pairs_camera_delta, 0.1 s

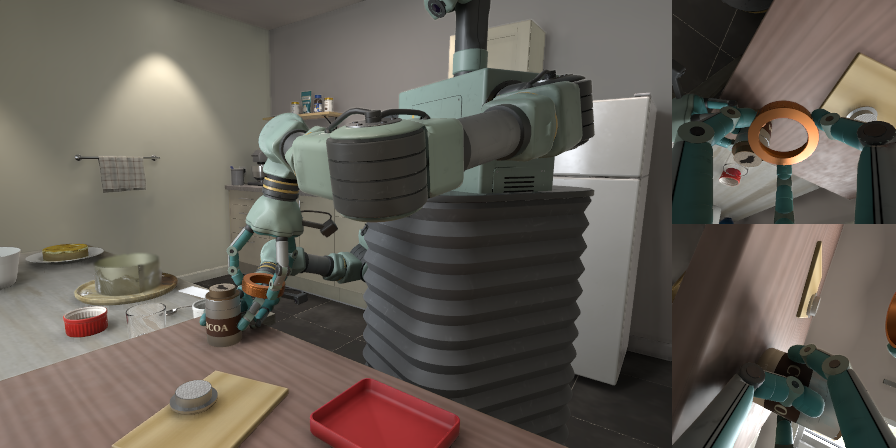R -181 197 771, -17 48 -86, -38 -84 -39, 57, tips 0 27 102, 9 8 148, -61 35 147. L -121 99 689, -20 96 19, 47 27 -84, 64, tips 0 39 146, 35 -20 146, -36 -20 146. Base. Camera 341, 0 -99 -16

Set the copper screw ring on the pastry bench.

R: position x=+0 y=+0 z=+0 rotation rx=+0.1 ry=+0.0 rz=-0.2 grip=-15 thumb thumb_x=+0 thumb_y=+0 thumb_z=+2 index index_x=-9 index_y=+1 index_z=-3 middle middle_x=+10 middle_y=-6 middle_z=+2 | L: position x=+35 y=+47 z=-17 rotation rx=-3.0 ry=+9.9 rz=-1.5 grip=-15 thumb thumb_x=+0 thumb_y=-27 thumb_z=-9 index index_x=-33 index_y=+19 index_z=-15 middle middle_x=+34 middle_y=+21 middle_z=-16 | base forward=+0 left=+0 turn_left=+0.0
